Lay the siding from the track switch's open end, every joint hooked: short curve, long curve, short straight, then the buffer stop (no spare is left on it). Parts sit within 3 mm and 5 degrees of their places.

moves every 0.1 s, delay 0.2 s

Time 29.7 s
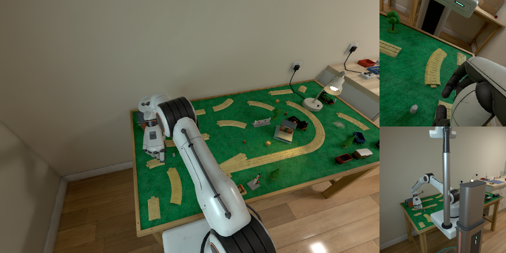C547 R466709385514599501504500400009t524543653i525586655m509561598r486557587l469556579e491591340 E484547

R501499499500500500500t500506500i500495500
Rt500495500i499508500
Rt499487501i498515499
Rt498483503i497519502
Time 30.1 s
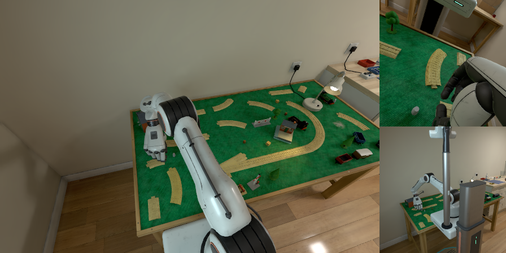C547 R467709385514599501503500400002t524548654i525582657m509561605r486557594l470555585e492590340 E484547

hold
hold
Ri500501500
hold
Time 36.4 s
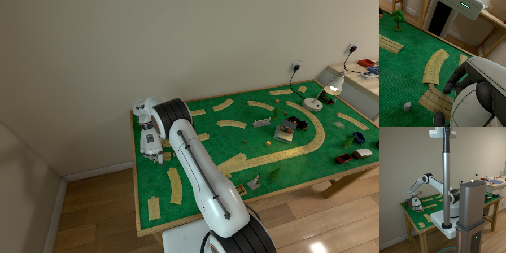C547 R464710383514599502511501401028t524532655i524598657m509564589r485561580l469560572e489590339 E484547

R535498506500518500500
R536499506499518500500
R536499505500518500500
R536499505500518500500
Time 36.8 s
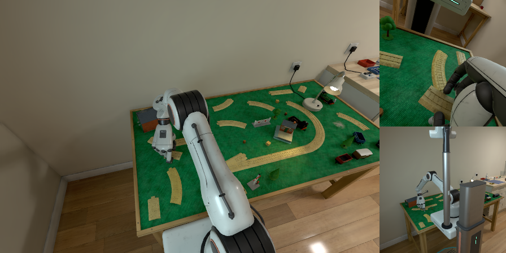C547 R479709385515599498484500401028t524532655i524598657m509564589r485561580l469560572e501585342 E484547

R536499505500518500500
R535499506500518500500
R536499506500518500500
R535499505501518500500
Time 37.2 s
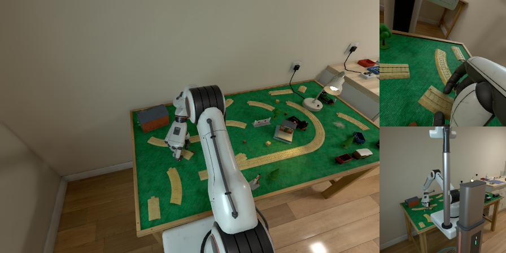C547 R494709388513599494457500410028t524532655i524598657m509564589r485561579l469560572e513583344 E484547

R535499505501517500500
R535499505500518500500
R536499506500518500500
R535500505500518500500
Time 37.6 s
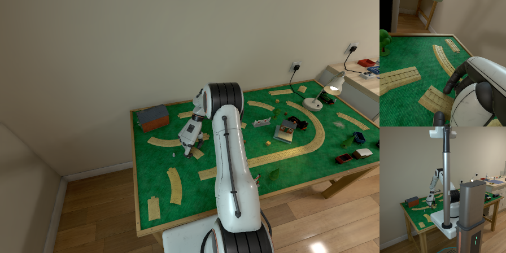C547 R509709390511599491434500425028t524532655i524598657m509564589r485561580l469560572e525580345 E484547

R535499505500518500500
R535499505501517499500
R536499505501518499500
R535500505500518500500
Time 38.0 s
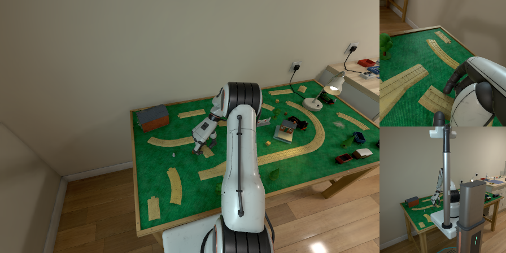C547 R524709393507599487416499446028t524532655i524598657m509564589r485561580l469560572e537580344 E484547

R535499505500518500500
R535499505501518499500
R535499505501518499500
R535499505500517500500
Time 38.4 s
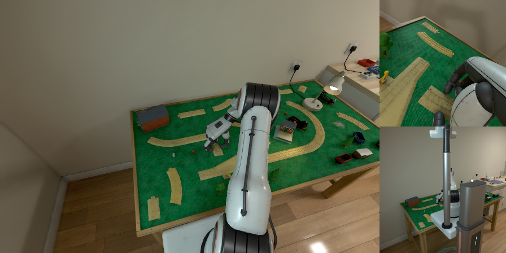C547 R539709395504599485404499471028t524532655i524598657m509564589r485561580l469560572e549580342 E484547

R534499505500517500500
R535499505501518499500
R535499505501518499500
R535499505501518499500
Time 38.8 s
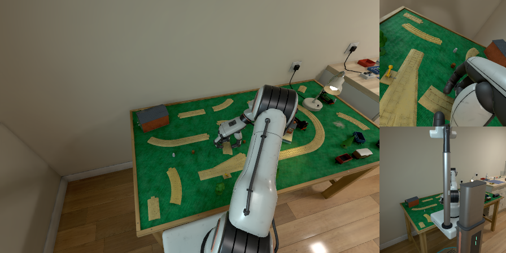C547 R555709398500599484400499498028t524532655i524598657m509564589r485561580l469560572e559580339 E484547

R534500504501518499500
R534499504501518500500
R535500505500518500500
R535502505500518499500
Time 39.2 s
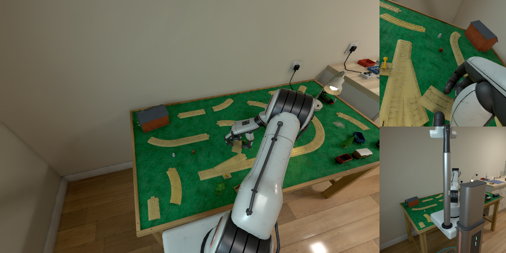C547 R570709401496599485404500526028t524532655i524598657m509564589r485561580l469560572e567581335 E484547

R533504505501518499500
R532507504501517499500
R528512503500515499500
R517516502501509499500
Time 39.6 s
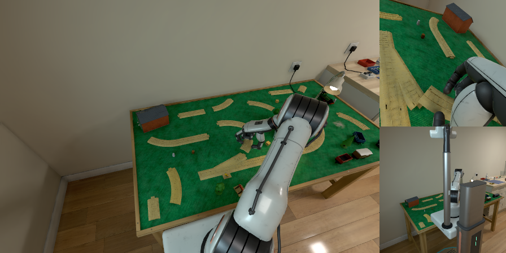C547 R585710403492599487415500552028t524532655i524598657m509564589r485561579l469560572e575583332 E484547

R505517500501503499500
R499510499
hold
hold
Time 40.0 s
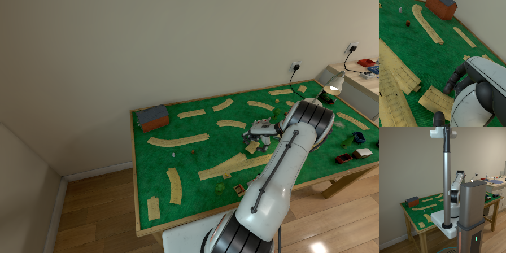C547 R593717404490599488423500564028t524532655i524598657m509564589r485561579l469560572e580588331 E484547

R499499499500500500500
hold
hold
hold
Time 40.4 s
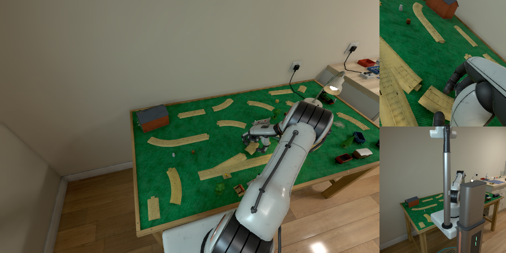C547 R593718405490599488423500564028t524532655i524598657m509564589r485561579l469560572e580589332 E484547

hold
R499499499
R498499499
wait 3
R493500495503501501500
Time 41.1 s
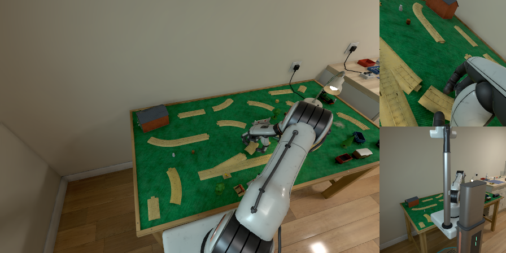C547 R592718405490599488423500564028t524532655i524598657m509564589r485561579l469560572e580589332 E484547

R487501492505501502500
R488501491506500503500
R493502492506500504500
R497502494505500505500
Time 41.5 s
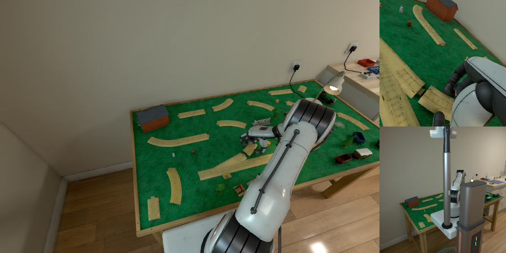C547 R589718403488599493424496564028t524532655i524598657m509564589r485561579l469560572e579586331 E484547

R497502496504500504500
R497502497503500502500
R498501498501500501500
R498500500
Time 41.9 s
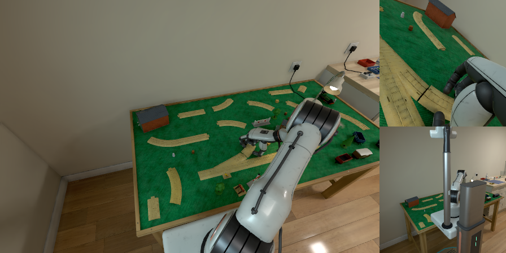C547 R587720401483599500424487564028t524532655i524598657m509564589r485561579l469560572e581586329 E484547

R498500501499500500500
R497500500497500498500
R497499500495500496500
R496500499494500495500
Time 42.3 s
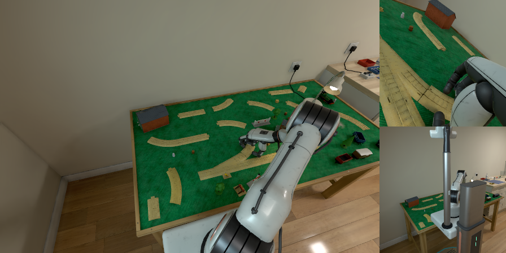C547 R587720402483598499424487564028t524532655i524598657m509564589r485561579l469560572e581587329 E484547

R497500500494500494500
R498499499496500496500
R499498499498500498500
R499499498
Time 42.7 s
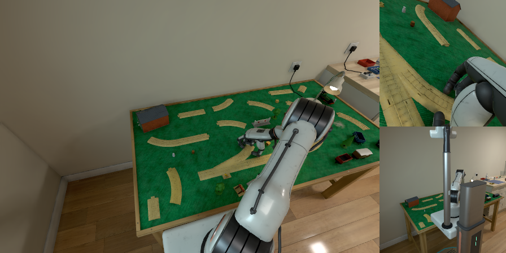C547 R586721401490599491424498565028t524532655i524598657m509564589r485561579l469560572e578585331 E484547

R499500499
R499501499
hold
R500500499
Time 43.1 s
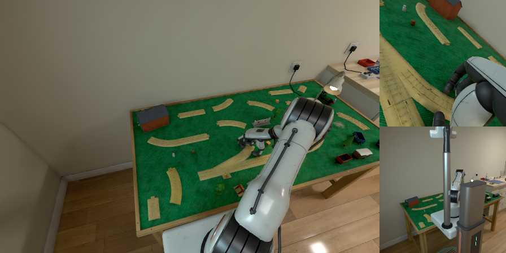C547 R586721401490599490424499565028t524532655i524598657m509564589r485561579l469560572e578585331 E484547

hold
R499500498500501499500
R500500498500502499500t500510498i502489496
R500500499500501500500
R500500500500499500500
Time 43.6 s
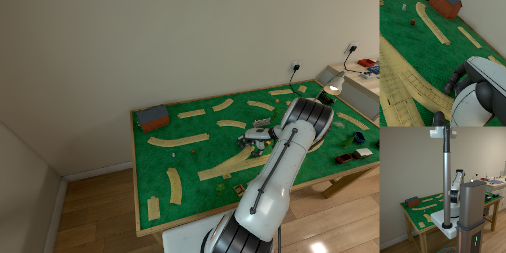C547 R586721401491599490424500565028t524532655i524598657m509564589r485561579l469560572e577585331 E484547

hold
R500500500
hold
hold
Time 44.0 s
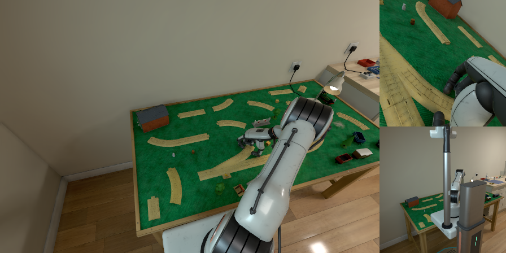C547 R586721401491599489424500565028t524532655i524598657m509564589r485561579l469560572e577585331 E484547

Rt500505499i501495498
Rt500499500i500499500
Ri500501500
Rt500498500i500502500
Rt499497501i499503500
Rt498496502i499504500
Rt497496503i499504502
hold
Rt496495503i500501501
Ri500501500
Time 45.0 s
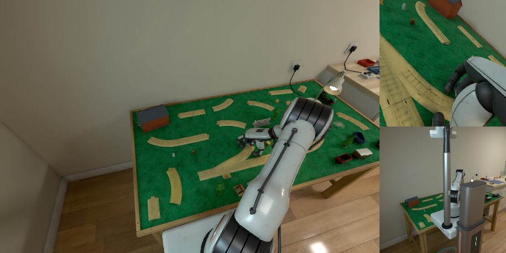C547 R586721401491599489424500565032t524530655i523602657m509564589r485561579l469560572e577585331 E484547

Rt497494503r501500500l499500500
Rt497494503
Rt497493503
R501498499
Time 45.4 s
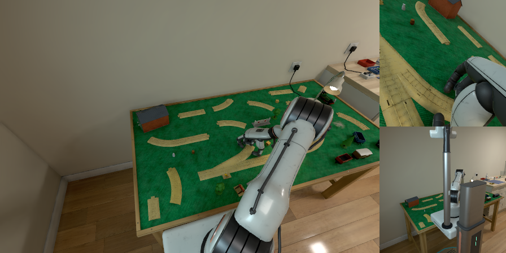C547 R586721401491599489424500565033t523530657i523603658m509564589r486561579l468560572e577585331 E484547

R501490499t497493502r499500500l501500500
R500482502500502501500t498495501
R498475509499506501500t502503498i500500501m500498505r500498503l502498503
R495475519498510502500t503506498m500499508r500499505l501499505
